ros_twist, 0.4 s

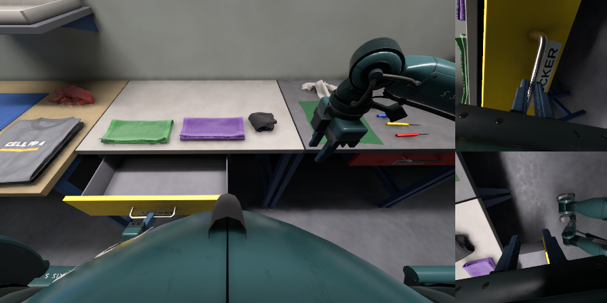R 377 -230 994, 1 0 -100, -100 1 -1, 40. L 300 276 703, 87 0 -49, -49 -1 -87, 12. Base. Head 0 50. Camera 107 0 1310, 64 0 -77, 0 -100 0

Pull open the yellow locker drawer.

right_twist: {linear: {x: 0.000, y: 0.000, z: 0.000}, angular: {x: 0.00, y: 0.00, z: 0.00}}
right_gripper: {position: 0.040}
left_twist: {linear: {x: -0.025, y: 0.000, z: 0.000}, angular: {x: 0.00, y: 0.00, z: 0.00}}
left_gripper: {position: 0.000}
cmd_vel: {linear: {x: 0.000, y: 0.000}, angular: {z: 0.000}}
head: {pan: 0.00, tilt: 0.00}
